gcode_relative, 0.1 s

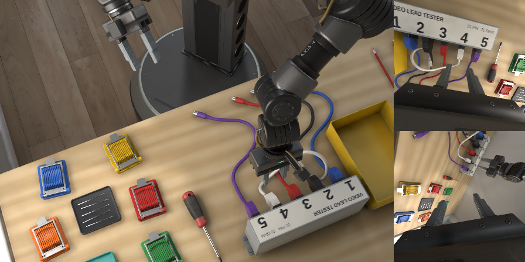R 434 122 326, 36 70 -61, -24 71 67, 64. L 486 498 186, 8 11 -99, 79 -62 0, 36. Camera 974 599 1417, -37 -23 -90, -50 86 -2

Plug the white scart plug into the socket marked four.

M2
